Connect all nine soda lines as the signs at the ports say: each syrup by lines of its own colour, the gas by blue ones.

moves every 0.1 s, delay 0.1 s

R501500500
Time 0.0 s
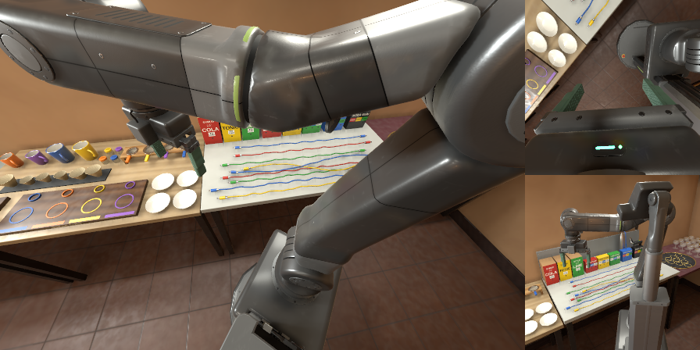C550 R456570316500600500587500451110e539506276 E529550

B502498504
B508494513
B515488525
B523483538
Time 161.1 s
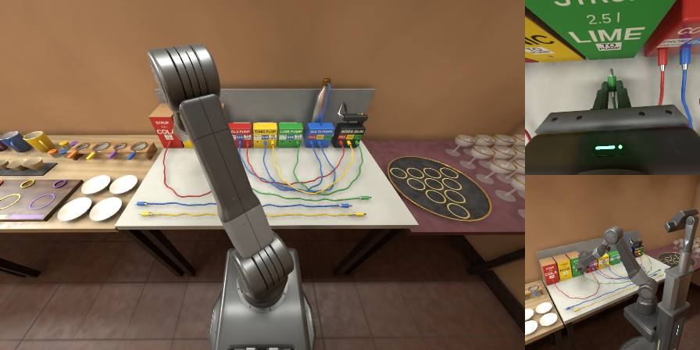C546 R438637430499590544600500502014e467527336 E500546

R501505508500502500500
R501501502
hold
hold
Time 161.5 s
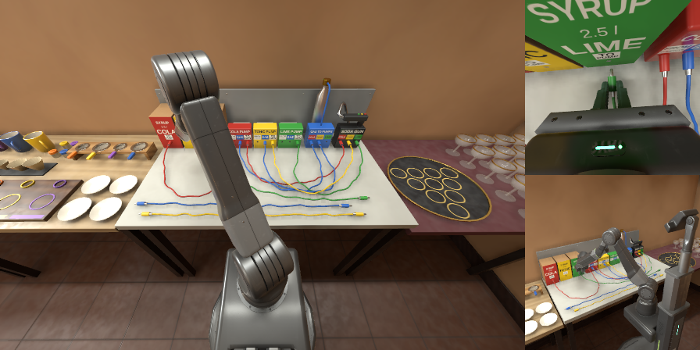C546 R438639433500590544600500499014e465530340 E500546

hold
R499499505500499500500
R498498510499498500500
R499499511
R501499510501500500500
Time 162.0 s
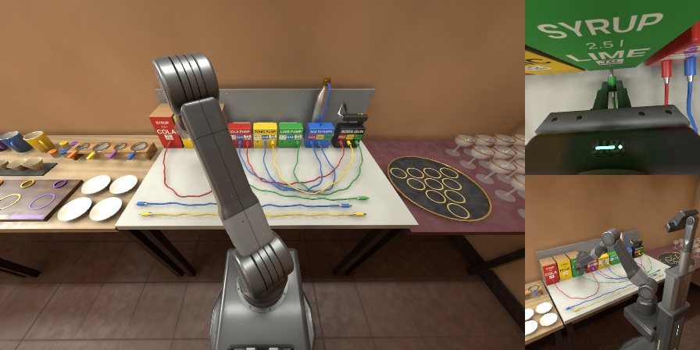C546 R437639436499590543600500501014e465531341 E500546

R501500510
R501500512502500500500
R500501512
R500501514503500501500
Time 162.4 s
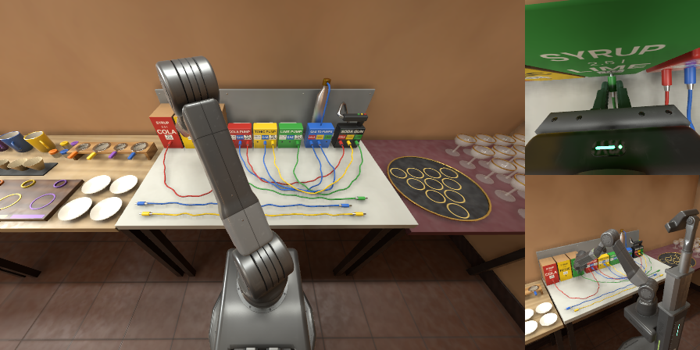C546 R438639440500590544600499501014e464533345 E500546

R500501517504499501500
R500502519505499501500
R500502515
R500502513
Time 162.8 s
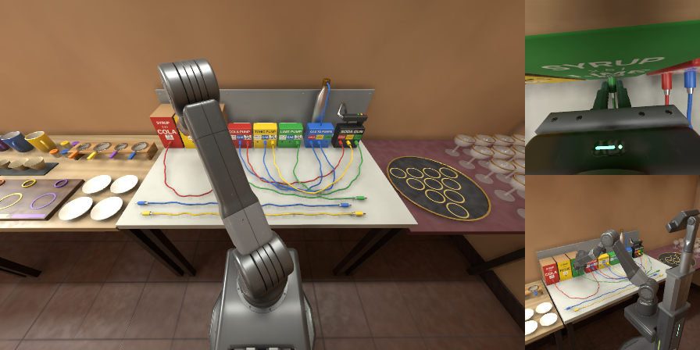C546 R438639443500590544600500501014e464534347 E500546

R500500505501500500500
R500498497499500500500
R500498495
hold
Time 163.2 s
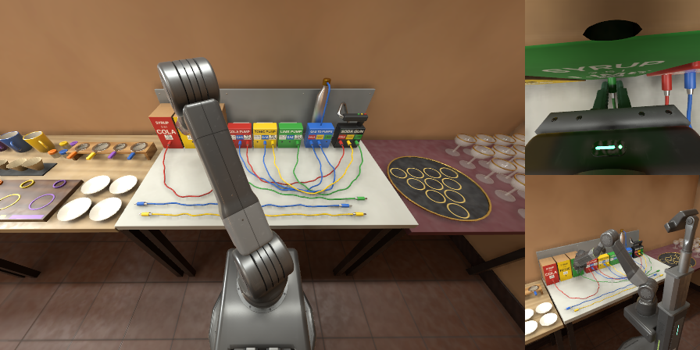C546 R437639441500590543600500501014e464534345 E500546

hold
R501498496499500500513
hold
hold
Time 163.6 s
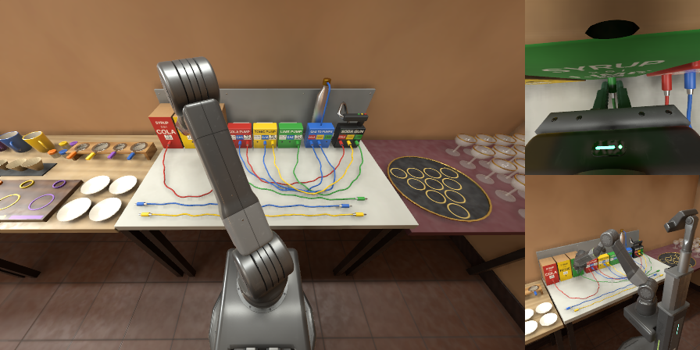C546 R437639441500590543600500501014e464534344 E500546

hold
hold
hold
R501497498
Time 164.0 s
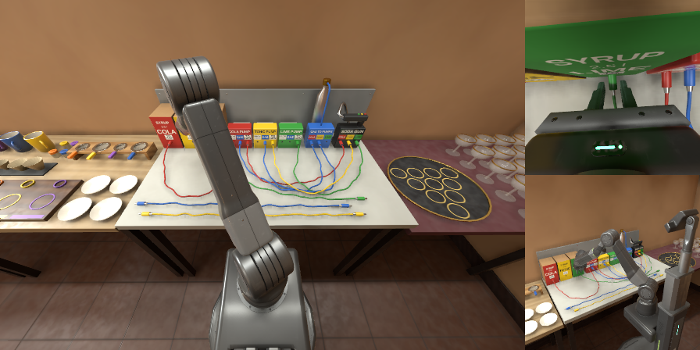C546 R437638440500590543600500501027e464533344 E500546

R503483488500503500500
R507469477500506501500
R522469471500509501500
R538480471500512500500
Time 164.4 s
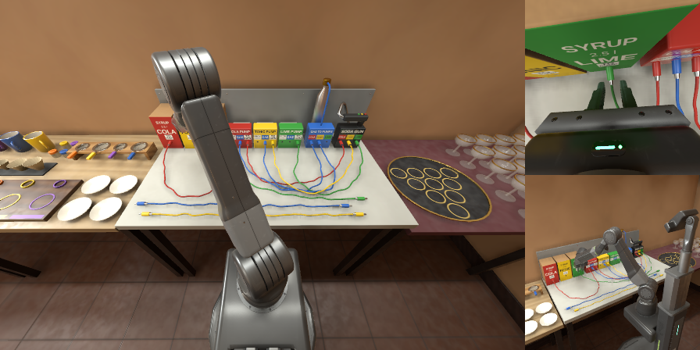C546 R440630434502590543600500495027e466529339 E500546

R547490474500514500500
R549495475500514500500
R551497476500514500500
R551497476500514500500
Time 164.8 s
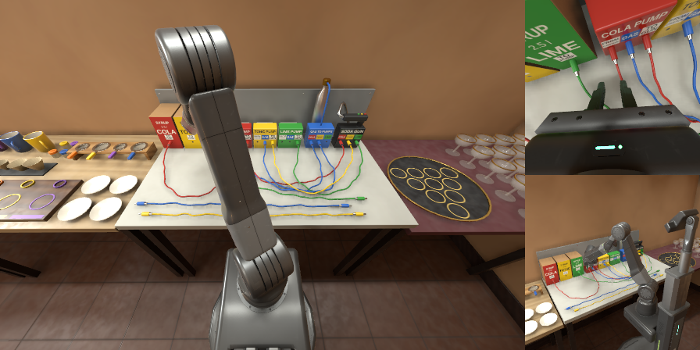C546 R459626423510590542597501475027e476520329 E500546

R551497476500514500500
R551496476500514499500
R551497475499514499500
R550498475499514500500
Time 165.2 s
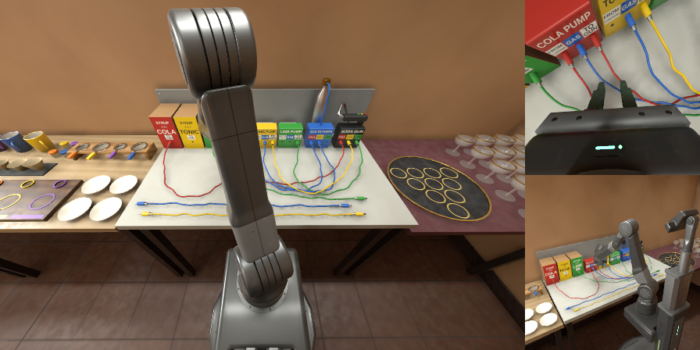C546 R481625413519590539590500456027e485515321 E500546

R550499476500514500500
R550499476500514500500
R550499476500514499500
R550500476500514499500
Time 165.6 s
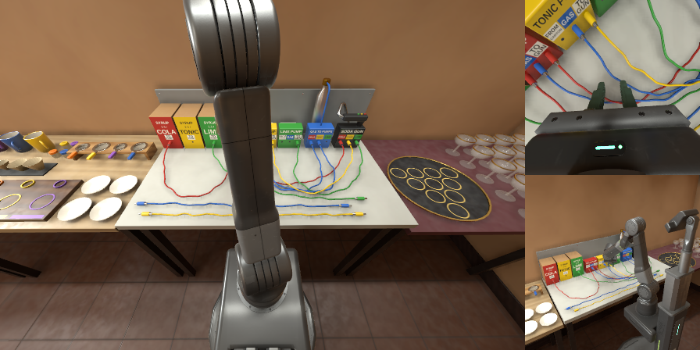C546 R503625402526591534578501438027e492512315 E500546

R550501476500514500500
R551502476500514500500
R550503476500514499500
R550503476500514499500
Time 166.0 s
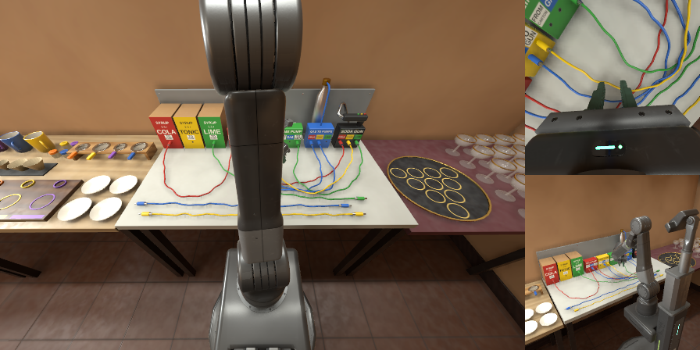C546 R525626392532591528563501423027e498510310 E500546

R550503476499514500500
R550504477499514500500
R549505477500514499500
R549505476500513499500
